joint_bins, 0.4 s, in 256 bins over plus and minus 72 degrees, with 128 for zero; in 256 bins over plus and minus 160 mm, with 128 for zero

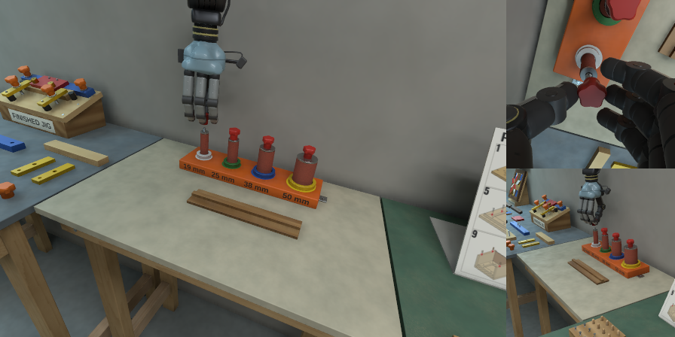R joints 54 49 54 100 -47 57 -166, 705 -200 165, -1 -1 -100, -100 -8 1, 26, tips 0 -24 175, 30 18 177, 0 25 179, -30 19 177. Torso joints 570. Camera 49 -370 384, 87 2 -49, 9 -99 12

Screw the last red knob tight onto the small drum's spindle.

128 128 128 128 128 128 128 18 128 128 128 128 128 128 128 128 128 128 128 128 128
